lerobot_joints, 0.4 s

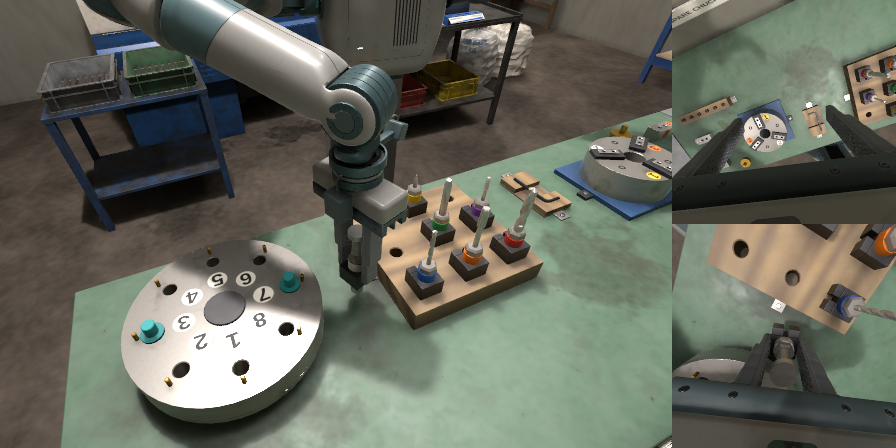R joints 106 32 -118 91 -76 71 -67, 660 -197 41, 0 0 -100, 85 52 0, 40. L joints 126 43 -110 81 114 -100 35, 639 348 314, 0 0 -100, 0 -100 0, 128. Torso joints 690. Camera 1037 -289 481, -73 12 -67, 19 98 -3
{"right_j1.pos": 106.0, "right_j2.pos": 31.6, "right_j3.pos": -117.6, "right_j4.pos": 91.5, "right_j5.pos": -76.4, "right_j6.pos": 70.8, "right_j7.pos": -67.1, "right_grip.pos": 31, "left_j1.pos": 126.2, "left_j2.pos": 43.3, "left_j3.pos": -109.7, "left_j4.pos": 80.6, "left_j5.pos": 114.2, "left_j6.pos": -100.2, "left_j7.pos": 34.9, "left_grip.pos": 100, "t1.pos": 690.2}

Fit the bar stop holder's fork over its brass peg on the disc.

{"right_j1.pos": 113.0, "right_j2.pos": 32.6, "right_j3.pos": -117.7, "right_j4.pos": 85.4, "right_j5.pos": -69.5, "right_j6.pos": 77.5, "right_j7.pos": -53.0, "right_grip.pos": 23, "left_j1.pos": 126.2, "left_j2.pos": 43.3, "left_j3.pos": -109.7, "left_j4.pos": 80.5, "left_j5.pos": 114.2, "left_j6.pos": -100.2, "left_j7.pos": 34.9, "left_grip.pos": 100, "t1.pos": 690.2}
